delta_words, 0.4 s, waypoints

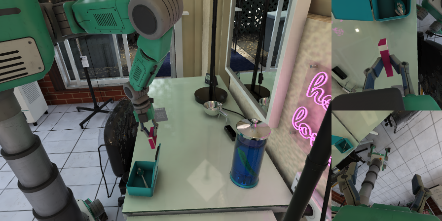R -372 162 202, 0 100 0, -74 0 -67, 116. L -99 532 693, 16 99 -1, -99 16 4, 16. Base. Camera 657, -4 52 85, 100 7 0

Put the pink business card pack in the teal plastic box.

R left 1 near 1 tipaway 0 L left 44 down 6 near 138 cw 5 tipright 3 close 6 B500500500
